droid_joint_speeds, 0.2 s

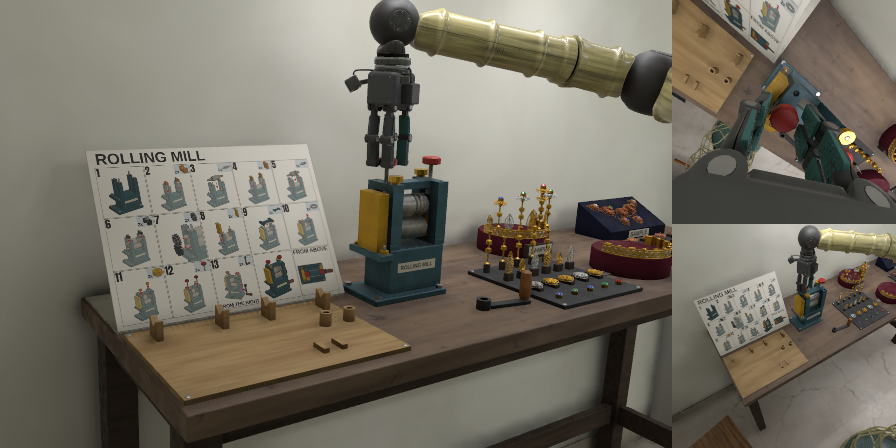R joints 115 59 78 91 103 99 -139, 764 -438 254, 0 0 -100, -18 -98 0, 42. Torso joints 543. Base. Camera 369 740 400, 37 -90 -22, -92 -39 4

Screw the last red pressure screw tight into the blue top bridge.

[-0.06, 0.01, 0.08, 0.00, -0.03, 0.03, -1.32, 0.62, -0.001, 0.000, 0.000, 0.00]
